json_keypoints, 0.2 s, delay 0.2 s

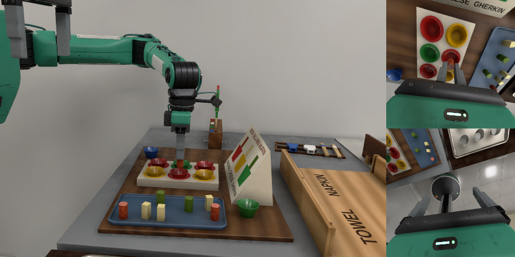R 444 -170 365, 0 0 -100, 0 -100 0, 110. L 613 151 96, 0 0 -100, 17 -99 0, 18. Base. Camera 787 -683 386, -16 95 -25, 98 18 4
{"right": {"points": [444.1, -170.3, 485.4, 443.9, -105.3, 365.4, 443.7, -235.3, 365.4]}, "left": {"points": [613.0, 151.1, 216.3, 615.9, 132.5, 96.3, 609.6, 169.5, 96.3]}, "base": [0.0, 0.0, 0.000]}

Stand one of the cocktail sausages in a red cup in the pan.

{"right": {"points": [444.1, -170.1, 485.8, 443.8, -105.1, 365.7, 443.7, -235.1, 365.8]}, "left": {"points": [612.3, 149.2, 206.6, 615.1, 131.6, 86.6, 609.2, 166.6, 86.6]}, "base": [0.1, 0.0, 0.000]}
